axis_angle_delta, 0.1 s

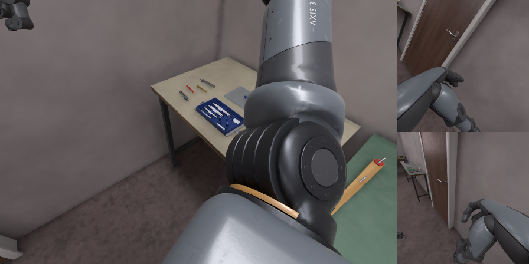R 563 -153 462, -12 48 -87, 97 26 1, 22, tips 17 20 107, 26 73 109, 6 44 75, -13 40 66. L 449 152 197, 53 -80 -30, -82 -57 7, 96, tips 17 13 122, 29 -106 123, 6 -107 125, -18 -107 121. Base. Head -55 47. Camera 97 -66 573, 39 -56 -73, -82 -57 0

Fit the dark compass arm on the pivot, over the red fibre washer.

right position: -0.1 0.1 0.1; rotation: -0.19 -0.98 -0.02 0.1; gripper: 2.2; thumb: 0.0 0.0 0.0; index: 0.0 0.0 0.0; middle: 0.0 0.0 0.0; ring: 0.0 0.0 0.0
left position: -0.1 0.0 0.0; rotation: -0.26 -0.84 0.48 0.1
base: -2.9 0.0 -0.8
